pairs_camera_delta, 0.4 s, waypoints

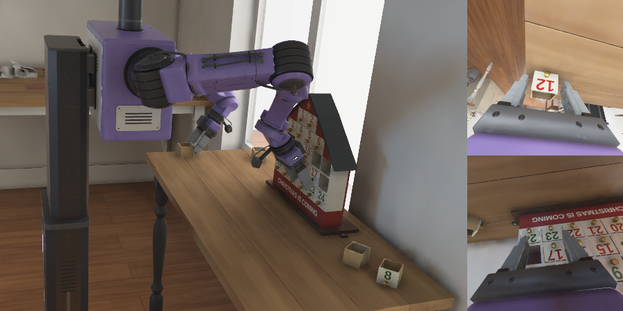R 196 71 1640, 45 74 51, -42 -33 84, 66. L -152 -36 2160, -60 80 4, 39 34 -86, 66. Base. Camera 1505, 9 -94 -33

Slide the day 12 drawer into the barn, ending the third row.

R: position x=+48 y=+57 z=-87 rotation rx=+1.1 ry=-11.2 rz=-3.9 | L: position x=-3 y=+7 z=+1 grip=-57 | base forward=+0 left=+0 turn_left=+0.0
